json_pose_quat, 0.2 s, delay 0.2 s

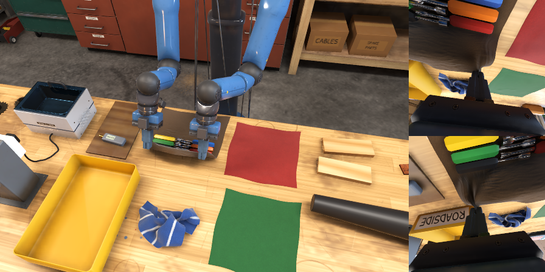R 602 -202 978, 48 -5 -88, 10 100 0, 2. L 621 1 977, 48 -5 -88, 9 100 -1, 2. Camera 1181 131 1799, -61 -13 -78, -16 99 -4
{"right": {"position": [0.602, -0.202, 0.978], "rotation": [0.248, 0.047, 0.968, -0.012], "gripper": 0.002}, "left": {"position": [0.621, 0.001, 0.977], "rotation": [0.249, 0.045, 0.967, -0.014], "gripper": 0.002}}

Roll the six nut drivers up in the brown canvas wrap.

{"right": {"position": [0.573, -0.200, 0.989], "rotation": [0.301, 0.044, 0.952, -0.018], "gripper": 0.000}, "left": {"position": [0.592, 0.005, 0.989], "rotation": [0.301, 0.045, 0.952, -0.016], "gripper": 0.000}}
